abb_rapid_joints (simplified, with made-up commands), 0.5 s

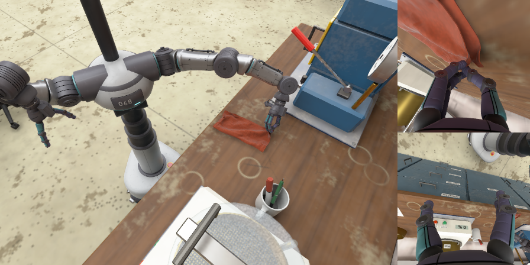R joints 159 56 66 108 -45 -102 -82, 240 -200 224, 13 13 -98, -71 71 0, 83, tips 0 -50 96, 8 49 97, -8 49 97. L joints 117 47 -9 34 28 -79 -153, 400 442 34, 42 -45 -79, 26 89 -37, 0, tips 0 3 95, 8 -2 97, -8 3 96. Torso joints 271. Camera 709 -7 738, -49 24 -84, 43 90 1
T_ROB_R: MoveAbsJ [159.0,55.9,66.3,107.9,-45.2,-101.8,-82.1], v10, fine, tool0;
T_ROB_R: g_MoveTo 83.2;
T_ROB_R: Set_thumb [0.0,-49.8,96.1];
T_ROB_R: Set_index [7.6,49.0,96.9];
T_ROB_R: Set_middle [-7.6,49.0,96.9];
T_ROB_L: MoveAbsJ [117.3,47.3,-9.3,34.0,27.7,-78.7,-153.1], v10, fine, tool0;
T_ROB_L: g_MoveTo 0.0;
T_ROB_L: Set_thumb [0.0,2.9,95.4];
T_ROB_L: Set_index [7.6,-1.6,97.4];
T_ROB_L: Set_middle [-7.6,3.0,96.2];
Set_torso [271.4];

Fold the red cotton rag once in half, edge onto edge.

T_ROB_L: g_MoveTo 16.3;
T_ROB_L: Set_thumb [0.0,14.1,96.0];
T_ROB_L: Set_index [7.6,-13.5,96.6];
T_ROB_L: Set_middle [-7.6,-12.7,97.1];
